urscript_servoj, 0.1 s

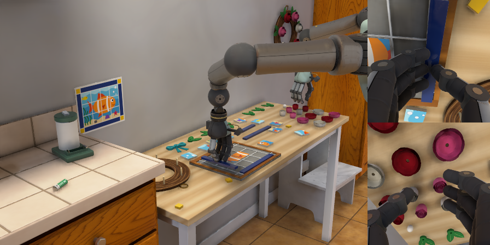R joints 100 33 -126 61 -66 22 39, 654 -360 825, 1 1 -100, 15 99 1, 39, tips 0 -29 145, 23 27 146, 0 27 146, -23 27 146. L joints 92 56 -111 94 -69 -1 46, 520 368 774, 1 -1 -100, -14 99 -1, 2, tips 0 12 144, 23 -8 147, 0 -8 147, -23 -5 144. Torso joints 672. Base. Camera -526 1436 1410, 72 -62 -32, -66 -75 -3
servoj([1.7494, 0.5812, -2.1946, 1.0667, -1.1505, 0.3765, 0.6754]) # right
rq_move(177) # right
set_thumb([0.000, -0.029, 0.145]) # right
set_index([0.023, 0.027, 0.146]) # right
set_middle([0.000, 0.027, 0.146]) # right
set_ring([-0.023, 0.027, 0.146]) # right
servoj([1.6030, 0.9808, -1.9445, 1.6474, -1.2122, -0.0093, 0.8014]) # left
rq_move(250) # left
set_thumb([0.000, 0.012, 0.144]) # left
set_index([0.023, -0.008, 0.147]) # left
set_middle([0.000, -0.008, 0.147]) # left
set_ring([-0.023, -0.005, 0.144]) # left
set_torso([0.672])
set_base([0.000, 0.000, 0.0000])

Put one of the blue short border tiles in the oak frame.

servoj([1.7498, 0.5815, -2.1945, 1.0676, -1.1506, 0.3760, 0.6758]) # right
set_thumb([0.000, -0.030, 0.145]) # right
set_index([0.023, 0.028, 0.146]) # right
set_middle([0.000, 0.028, 0.146]) # right
set_ring([-0.023, 0.028, 0.146]) # right
servoj([1.5919, 0.9823, -1.9454, 1.6371, -1.2024, -0.0098, 0.8007]) # left
rq_move(255) # left
set_thumb([0.000, 0.001, 0.139]) # left
set_index([0.023, -0.001, 0.143]) # left
set_middle([0.000, -0.001, 0.143]) # left
set_ring([-0.023, -0.005, 0.143]) # left
set_base([0.000, 0.000, 0.0001])
